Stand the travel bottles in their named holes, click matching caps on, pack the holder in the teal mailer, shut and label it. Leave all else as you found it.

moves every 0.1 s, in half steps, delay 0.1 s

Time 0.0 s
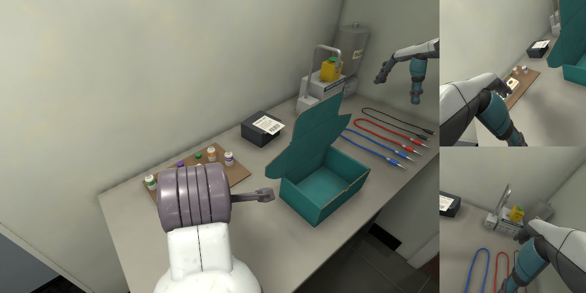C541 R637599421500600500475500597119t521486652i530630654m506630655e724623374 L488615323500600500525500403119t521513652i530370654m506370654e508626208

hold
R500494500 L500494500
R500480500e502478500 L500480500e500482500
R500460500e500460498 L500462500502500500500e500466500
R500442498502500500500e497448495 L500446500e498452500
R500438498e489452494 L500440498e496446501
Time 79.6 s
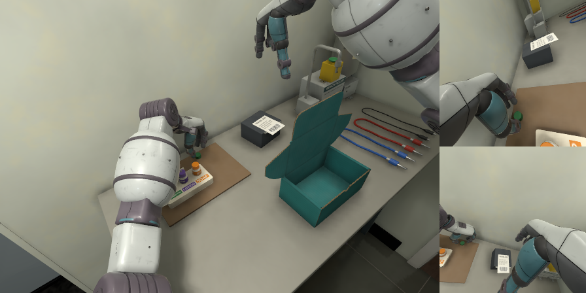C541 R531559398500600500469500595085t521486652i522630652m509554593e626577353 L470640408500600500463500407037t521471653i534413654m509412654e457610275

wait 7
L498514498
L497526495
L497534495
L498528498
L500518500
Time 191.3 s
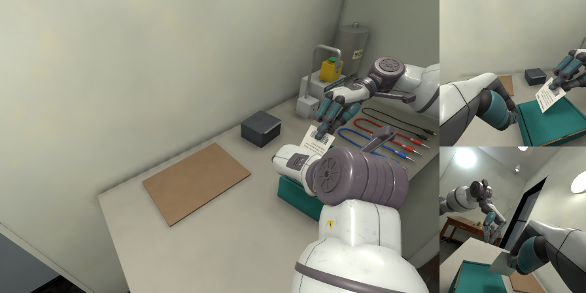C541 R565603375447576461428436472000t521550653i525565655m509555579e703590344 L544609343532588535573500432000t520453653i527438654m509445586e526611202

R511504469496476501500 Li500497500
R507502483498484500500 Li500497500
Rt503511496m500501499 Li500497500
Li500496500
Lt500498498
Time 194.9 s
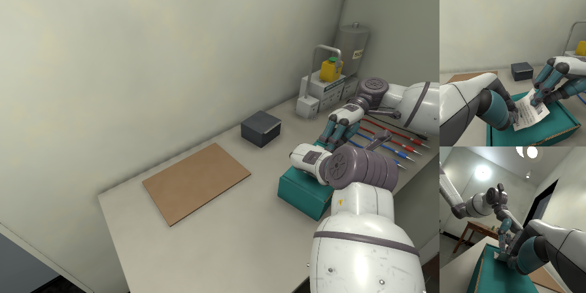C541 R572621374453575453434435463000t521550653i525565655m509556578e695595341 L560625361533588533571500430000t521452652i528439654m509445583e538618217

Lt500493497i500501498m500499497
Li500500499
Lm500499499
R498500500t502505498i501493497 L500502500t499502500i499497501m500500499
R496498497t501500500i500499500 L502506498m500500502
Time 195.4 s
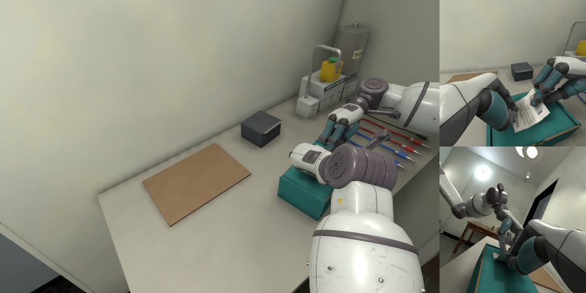C541 R572621375453575453434435463000t521550653i525565655m509556578e695595341 L560626362533588533571500430000t520450650i528435655m509444579e538618218

R494496497t500499500i500501500 L502508498500498502500t500510501i499495501m500501514
R495494495 Lt500508502i499497501
R494496497t500499500i500501500 Li499499500
R494498497i499504500 Lt500504502i499500500
R496498499t501496500i499509500m500500501 Lt500502501i499501500
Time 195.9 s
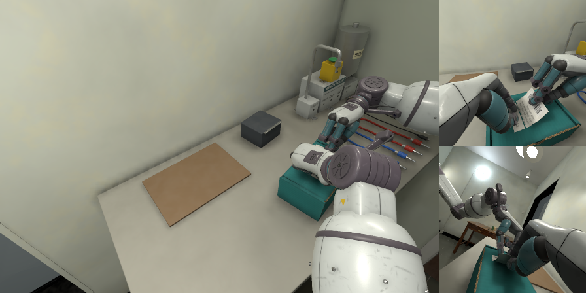C541 R571620374453575453434435462000t521546653i525564655m509556578e695595341 L560626362532588534572501430000t521456651i526432656m509445593e538619218

R499498504t500491500i498517499m500499506
R503500507t501487500i498520500m500499507 Lt499501501i499501500
R507500509t501488500i499509500 Lt500500501
R510498512t501491499m500497506 Li500501500
R512498514i500497500m500498505 Lt499498501
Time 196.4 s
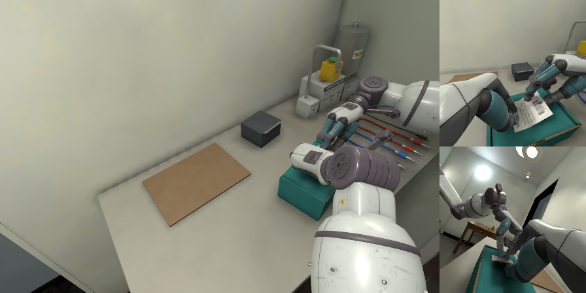C541 R571620374453575452434435462015t522533653i523582655m509555585e695595341 L560625361532588534572501430000t522456653i525434655m509445593e538618218

R514498516m500499504
R514500518t499500500m500501503 Lt499497500
R515500520t500502501 Lt499495500i499501500
R517502521t500503501m500501502 Lt499495500
R517502519t500503501m500501502 Lt499498500i500502500
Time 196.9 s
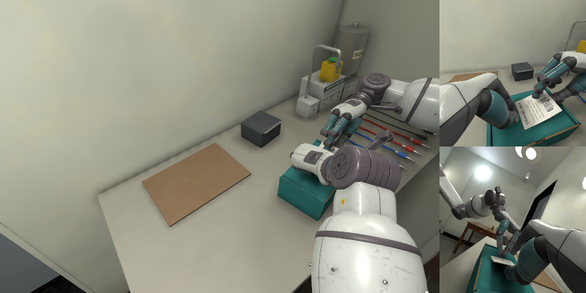C541 R575619378453575453434435463015t522531653i523580655m509553591e695594341 L560625361532588534571500430000t522453654i525435655m509445593e538618218

R514502518t500503500 Lt500495498i501505498m500500499
R508502513t500503500 L497510504t500492497i502508497m500501496
Lt499495499i500502500
Rt499502500 Lt499493498i500501500m500500497
Lt499494498i500499500
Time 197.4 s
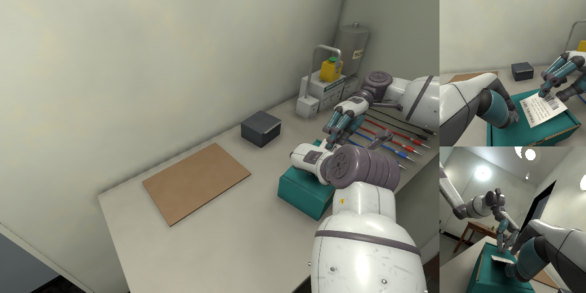C541 R578619381453575453434435463012t522535653i523580655m509554593e695593342 L560625361533588533571500430000t522454654i526438654m509446589e538618218

Lm500500501
Lt500488496i502508497m500500498
Li501509497m500500496
Li501508497
R497504504 Lt500490497m500500496
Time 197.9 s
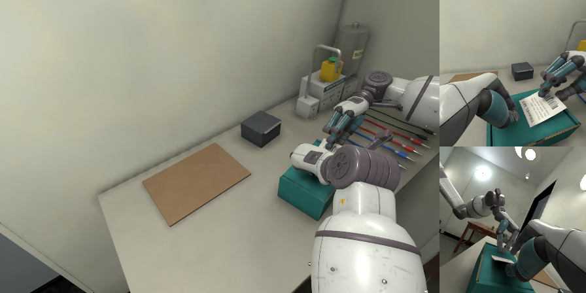C541 R578619381453575453434435462011t521536653i523580655m509554593e695593342 L560626361533588533571500430000t523452653i526436655m509446586e538618218

Lt499491497m500500496
Li501507498m500500496
Rt500499500 Li501506498m500500497
Lm500499497
L498506502t499492496
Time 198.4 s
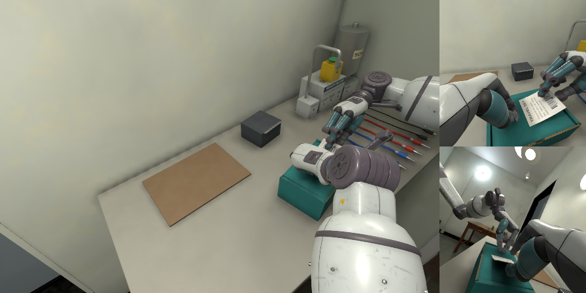C541 R578619381453575453434435462011t521535653i523580655m509554593e695593342 L560626361533588533571500430000t523452653i526436655m509445580e538618218

Rt501500500 L498494502m500499499
R498500500 L499482504t499495498i501502499m500499498
R493500493 L503470507t499499499i500499500m500500501
R488500486 L507472507m500501503
R485500482e500500500 L505482505m500501505
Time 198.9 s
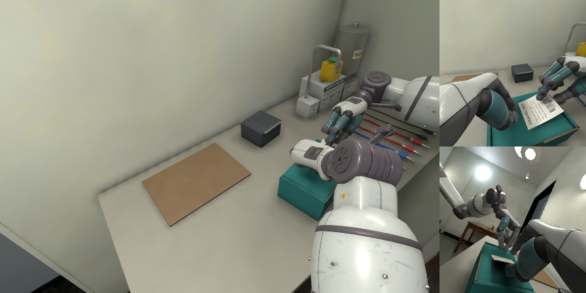C541 R577620381453575453434435463012t522535653i523580655m509554593e695593342 L560622362532588534572500430000t522452652i526435655m509444579e538617219

R483500481 Lt500497499i500502499m500501505
R483500481 Lt500494498i501506498m500500502
R481502481 Lt500492498i501507498m500500498
R483500481 Lt499507501i499496501m500500509
R484500484 Lt500504501i499496501
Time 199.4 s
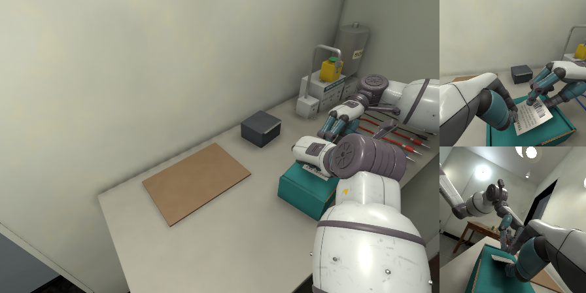C541 R572620376453575453434435462012t522535653i523580655m509554593e695594341 L561621363532589534572500430000t521451652i527435655m509445583e538617220

Lt500503501
R497500495 Li499500500
Lt500499500
Lt500498500i500502500
Rt499500500
Lt500498501
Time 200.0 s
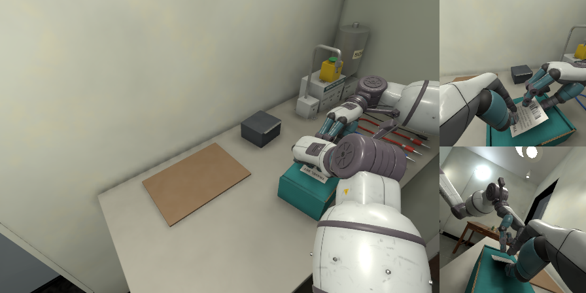C541 R571619374453575453434435463012t522535653i523580655m509554593e694595341 L561621363532589534572500430000t521454653i525433656m509445593e538617220

Lt500498501
R502500498 Lt501497500i500501500
Lt501499499i500503499
Lt501495498i501507498m500500498
Lm500501496
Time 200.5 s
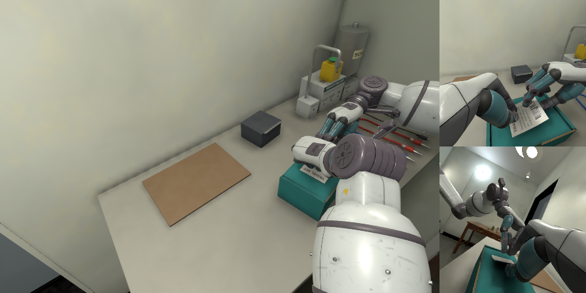C541 R571619374453575453434435463012t521535653i523580655m509554593e695595341 L561621363532589534572500430000t521452653i525435655m509445593e538617220

Rt501500501 Lt500495499i500502499
Lm500500496
L502506500t500497499i500501500
Rt500501500 L505514505i500499500m500499500
Rt500501499 L507522507m500500502
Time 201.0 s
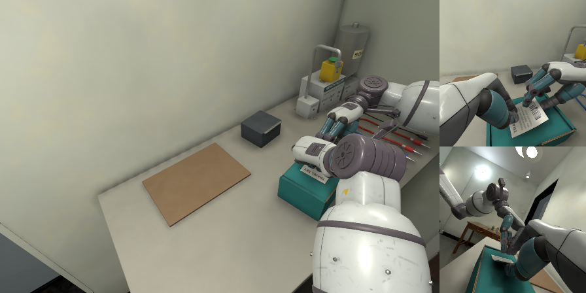C541 R571619374453575453434435463012t522535654i523580655m509554593e695595341 L561621363532589534572500430000t521453653i525438654m509446587e538617220

L505522505
Rt500500499 L502522502
L500520500
L500516500
Rt500499500 Li501501499m500500498
